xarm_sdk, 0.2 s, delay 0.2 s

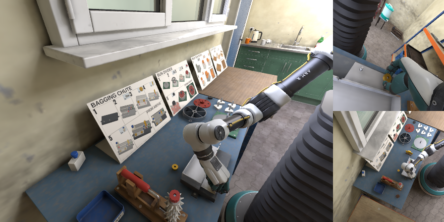R 432 -315 48, 0 -1 -100, -5 100 -1, 19, tips 15 32 123, 23 66 125, 6 67 124, -10 41 64, -21 39 58. Base. Camera 798 -217 586, -59 -59 -55, -73 69 4
arm.set_servo_cartesian([431.6, -315.4, 48.3, -179.7, -0.1, -176.9])
arm.set_gripper_position(171)
arm.move_thumb(15.4, 32.2, 123.5)
arm.move_index(23.5, 66.3, 125.0)
arm.move_middle(5.6, 66.7, 124.3)
arm.move_ring(-9.9, 40.5, 64.1)
arm.move_little(-21.0, 39.2, 57.6)
base.move(0.0, 0.0, 0.0)

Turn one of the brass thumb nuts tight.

arm.set_servo_cartesian([429.3, -315.1, 48.8, -179.6, 0.3, -224.6])
arm.set_gripper_position(29)
arm.move_thumb(18.8, 62.4, 108.8)
arm.move_index(21.3, 49.2, 118.9)
arm.move_middle(5.5, 51.1, 117.4)
arm.move_ring(-9.9, 40.2, 59.2)
arm.move_little(-20.7, 39.2, 54.1)
base.move(-0.1, 0.2, 0.0)
